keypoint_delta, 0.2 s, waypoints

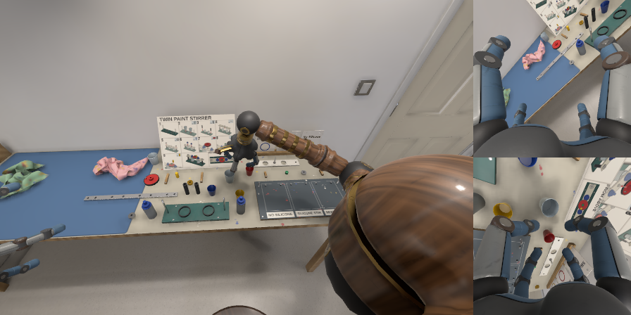R 13 606 632, -10 94 32, 38 -26 89, 75, tips 0 -47 179, 47 0 179, 0 47 178, -47 0 179. L -565 464 226, 15 54 83, 99 -12 -10, 195, tips 0 110 179, 110 0 179, 0 -110 179, -110 0 179. Base. Camera 774, 0 68 73, 100 0 0

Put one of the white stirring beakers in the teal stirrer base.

R500501501498500496502498504t500500500i500500500m500500500r500500500 L500500501500501500500500500 B531553463
